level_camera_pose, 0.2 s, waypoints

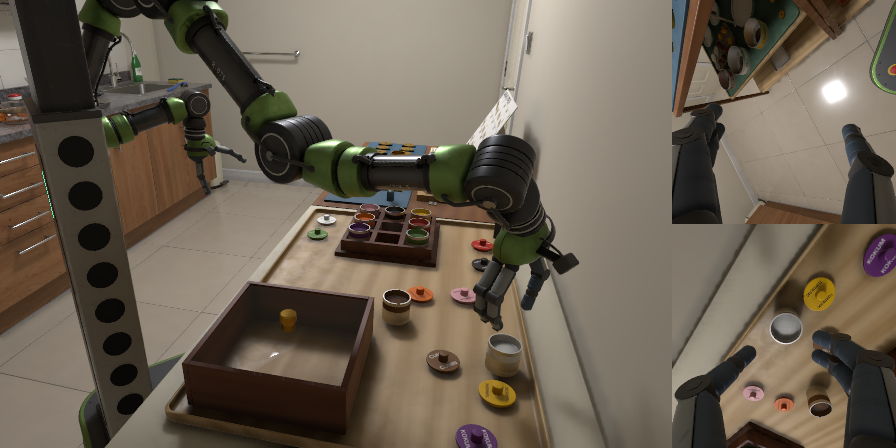R 265 399 604, 0 100 1, -85 0 -53, 61, tips 0 -40 145, 12 39 146, -12 38 146. L -351 453 1436, 47 82 32, -68 57 -46, 126, tips 0 75 145, 12 -74 147, -12 -74 147. Base. Camera 510, 0 40 92, 100 -1 0
R566600401500600501415500447061t500500500i500500500m500500500 L412613609547582532432557454126t500500500i500500500m500500500 B500500500

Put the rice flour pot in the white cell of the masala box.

R566604400500600500415500448061i500501500
